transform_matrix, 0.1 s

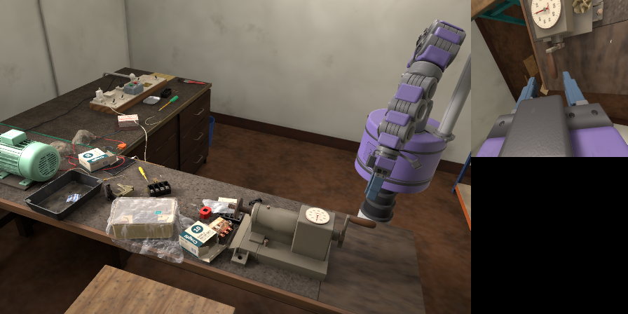R 575 234 309, 36 13 -93, -76 -54 -36, 53. Base. Camera 1461 685 938, -52 -68 -52, -82 57 7
matrix: 0.548 -0.758 0.355 0.575 -0.831 -0.542 0.126 0.234 0.097 -0.364 -0.926 0.309; gripper: 0.053
base: 0.000 0.000 0.000

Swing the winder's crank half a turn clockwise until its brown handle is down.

matrix: 0.548 -0.757 0.355 0.578 -0.831 -0.542 0.125 0.239 0.098 -0.364 -0.926 0.294
